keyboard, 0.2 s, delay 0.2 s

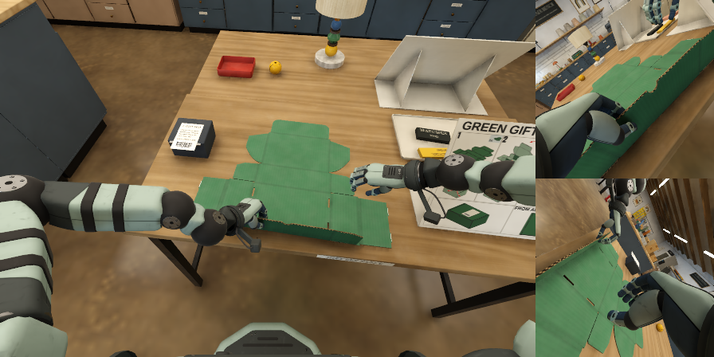R 237 537 349, -19 96 23, -93 -25 28, 26, tips 13 20 105, 17 58 105, 3 59 105, -10 60 102. L -17 608 292, 31 95 -2, -33 9 -94, 0, tips 15 -35 102, 18 -46 104, 6 -44 105, -11 -42 102. Base. Head 0 54. Camera 661, 0 81 58, 100 0 0

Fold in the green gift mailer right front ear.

L> a22 s7 q1
